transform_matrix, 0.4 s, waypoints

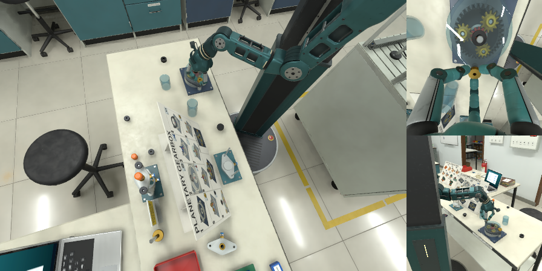R 48 -399 85, 0 -1 -100, -16 99 -1, 21, tips 0 -18 151, 17 10 152, -17 10 152. Base. Camera 595 -276 787, -37 -4 -93, -26 96 6
matrix: -0.986 -0.164 0.002 0.048 -0.164 0.986 -0.005 -0.399 -0.001 -0.005 -1.000 0.085; gripper: 0.021; thumb: 0.000 -0.018 0.151; index: 0.017 0.010 0.152; middle: -0.017 0.010 0.152
base: 0.000 0.000 0.000

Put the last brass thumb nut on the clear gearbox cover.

matrix: -0.986 -0.164 0.007 0.049 -0.164 0.987 0.004 -0.398 -0.007 0.003 -1.000 0.088; gripper: 0.025; thumb: 0.000 -0.021 0.152; index: 0.019 0.011 0.152; middle: -0.019 0.011 0.152
